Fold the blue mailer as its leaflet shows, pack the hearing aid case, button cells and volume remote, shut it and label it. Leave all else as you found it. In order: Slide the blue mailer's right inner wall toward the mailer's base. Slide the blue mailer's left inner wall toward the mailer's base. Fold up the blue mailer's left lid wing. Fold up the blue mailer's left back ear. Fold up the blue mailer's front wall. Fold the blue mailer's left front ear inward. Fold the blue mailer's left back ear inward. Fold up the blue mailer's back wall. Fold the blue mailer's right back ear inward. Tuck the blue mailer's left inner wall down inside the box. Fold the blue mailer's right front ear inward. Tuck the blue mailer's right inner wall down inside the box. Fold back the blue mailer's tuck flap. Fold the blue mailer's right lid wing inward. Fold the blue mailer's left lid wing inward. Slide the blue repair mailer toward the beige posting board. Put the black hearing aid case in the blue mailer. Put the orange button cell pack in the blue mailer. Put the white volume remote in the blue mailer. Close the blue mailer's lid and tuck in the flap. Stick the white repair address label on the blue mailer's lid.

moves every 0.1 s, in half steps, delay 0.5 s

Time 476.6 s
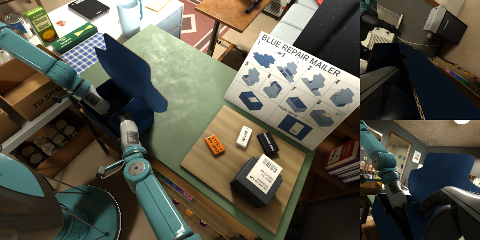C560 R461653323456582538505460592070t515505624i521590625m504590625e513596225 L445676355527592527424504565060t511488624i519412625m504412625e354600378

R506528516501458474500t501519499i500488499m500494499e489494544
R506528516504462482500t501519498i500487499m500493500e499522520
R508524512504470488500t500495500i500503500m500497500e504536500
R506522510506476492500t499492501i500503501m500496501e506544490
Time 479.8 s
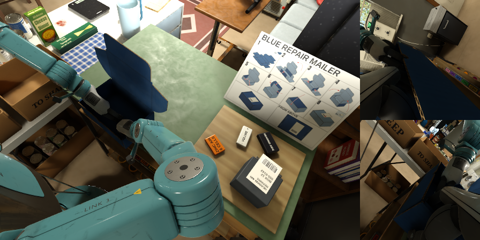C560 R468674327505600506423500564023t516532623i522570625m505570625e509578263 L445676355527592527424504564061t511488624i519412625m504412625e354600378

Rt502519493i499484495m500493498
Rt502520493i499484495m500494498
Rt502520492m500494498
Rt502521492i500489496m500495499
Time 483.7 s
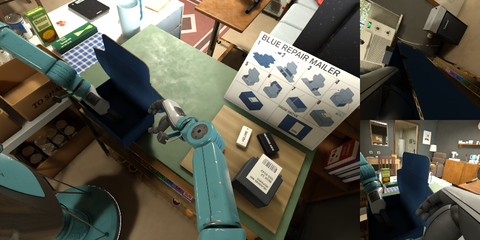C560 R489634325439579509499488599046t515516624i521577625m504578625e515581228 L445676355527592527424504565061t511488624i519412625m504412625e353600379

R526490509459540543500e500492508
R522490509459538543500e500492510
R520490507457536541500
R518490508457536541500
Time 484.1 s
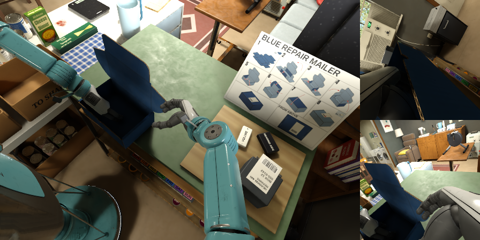C560 R496628326418555516533524591057t515511624i521583625m504583625e515580227 L445676355527592527424504564061t512489624i520412625m504412625e354599378

R514490510455536541500e500494516
R510492510455534541500
R506494510455532541500e501500520
R504492510455530539500
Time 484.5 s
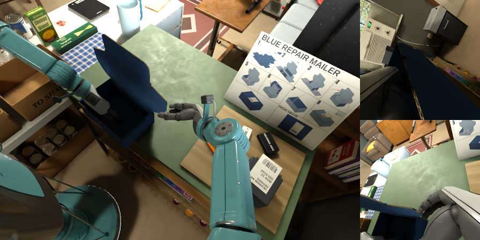C560 R501624327410533528543561567057t515511624i521583625m504583625e515578229 L445676355527592527424504564061t512489624i519412625m504412625e354599378

R502494510451530541500e499498526
R498492514445534547500e499504532
R490492516439536552500e499518534
R487492520443532549500e499528536
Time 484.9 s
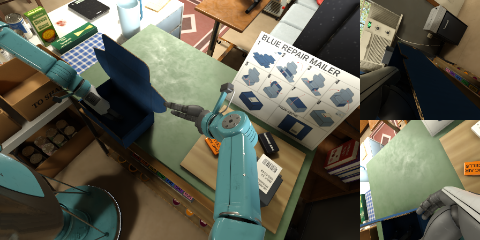C560 R504621329412517544533589533057t515511624i521583625m504583625e515577232 L445676355527592527424504564061t512489624i519412625m504412625e354599378

R485492522453528541500e499528532
R479496525465520531500e497520526
R471498529477514521500e497510524
R453500543488508508500
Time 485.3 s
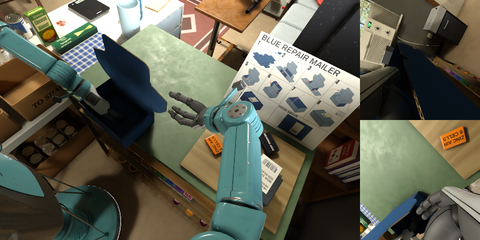C560 R504619331420508559506600494057t515511624i521583625m504583625e515577238 L445676355527592527424504564061t512489624i519412625m504412625e354599378

R433500560498504500500
R416502572504502496500
R414504572510502494500
R439506548525502479500e498494508
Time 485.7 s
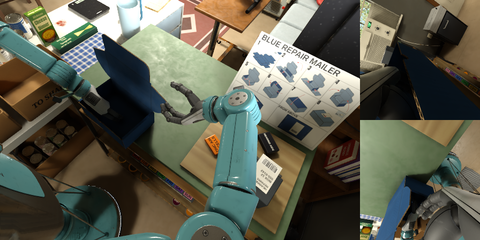C560 R501617336431508572472589463057t515511624i521583625m504583625e514582244 L445676355527592527424504564061t512489624i519412625m504412625e354599379

R468510519539504467500
R488512498549504459500
R492514490553502457500
R492518488555500455500
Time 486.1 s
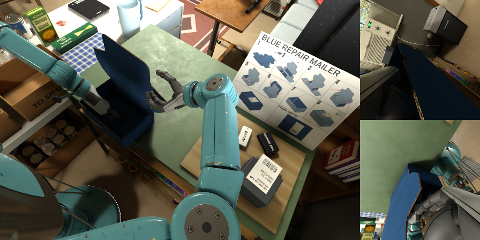C560 R488617347433509574468586461057t515511624i521583625m504583625e513582251 L445676355527592527424504564061t512489624i519412625m504412625e354599379

R492524486553500455500t498502500i502501500
R494532488553500457500t496503500e503504464
R494540490549498459500t496504500i503504500e501502480
R494554490535496469500t495504500i503506500e500520490
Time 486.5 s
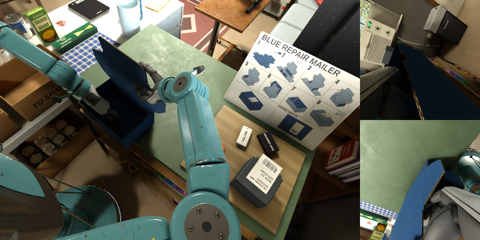C560 R479618353436504577487598484058t516510624i520582625m504583625e514582248 L445676355527592527424504564061t512489624i519412625m504412625e354599379

R494568490520496483500t495504500i502507500e498542494
R500574496498502502500t495504500i502507500e498528510
R504568502478504517500i501505500e496534510
R506550504474504519500t497506500i500502500e496534504
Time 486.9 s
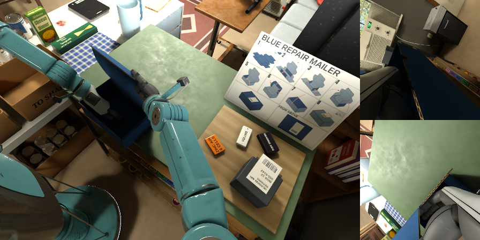C560 R476621350436495576518596522057t518508624i520579625m504583625e515583239 L445676355527592527424504564061t512489624i519412625m504412625e354599378

R504530500484500512500t500506500i499497500m500499500e496524502
R514494494500500498500t502511500i498492500m500497500
R531452479514500486500t502518499i499488499m500495499
R557436461512500488500t502518498m500495499
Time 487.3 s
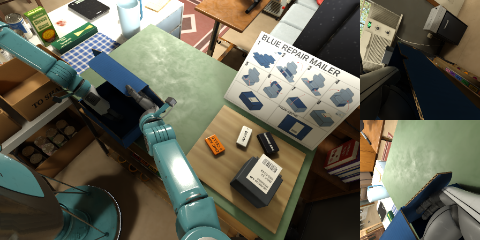C560 R474630347433491574530588538059t516508624i522583625m504583625e515588238 L445676355527592527424504564061t512489624i519412625m504412625e354599378

R581446444498500500500t500496500i500505500m500503500
R594468432490500508500t500489501
R598482425492500508500t500489501
R577492442t500497500
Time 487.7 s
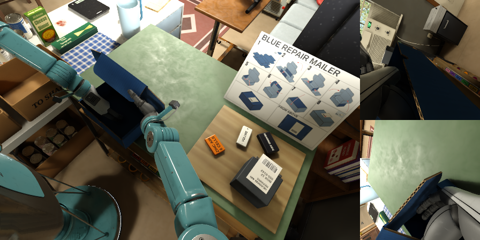C560 R474636347435493576522593528058t514509624i522582625m504582625e514592238 L445676355527592527424504564061t512489624i519412625m504412625e354599378

R539496473498498502500
R512500496
hold
hold
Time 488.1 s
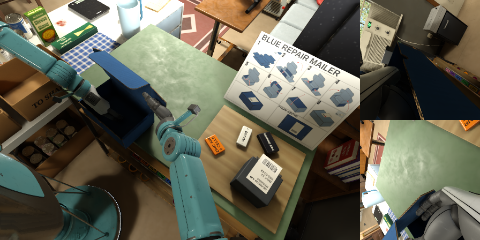C560 R489625336435493576525592529052t515514625i521581625m504581625e513590221 L445676355527592527424504564061t512489624i519412625m504412625e354599378

hold
hold
R518516518511490478500t500498500i500502500m500502500
R535528531525480453500
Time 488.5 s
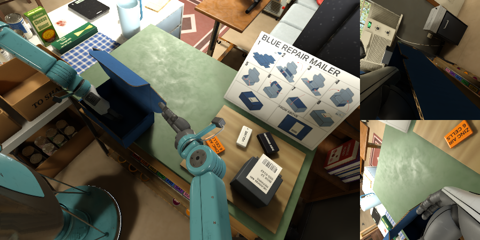C560 R499624328435493576523593528057t515511625i521583625m504583625e512590214 L445676355527592527424504564061t512489624i519412625m504412625e354599378

R543536537531474443500i500501500
R543534535533474443500
R541536535533474441500e499536542
R539538537534476439500e497540544
R533542541539482443500e491550542
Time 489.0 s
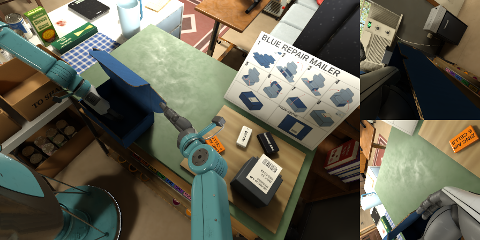C560 R501626329431497572531589534058t515510625i521584625m504583625e512591215 L445676355527592527424504564062t512489624i519412625m504412625e354599378

R523546541541488449500e483566538
R511550546545494453500e469586535
R497552548545498457500e453602537
R469542553533502471500
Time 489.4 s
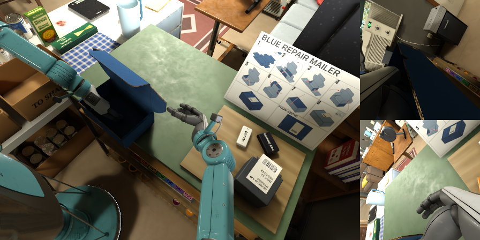C560 R509633336420513558554559560060t515509625i521584625m504584625e512598224 L445676355527592527424504564062t512489624i519412625m504412625e354599378

R445524549518502486500
R436510514508500494500
R441504471
R441502455
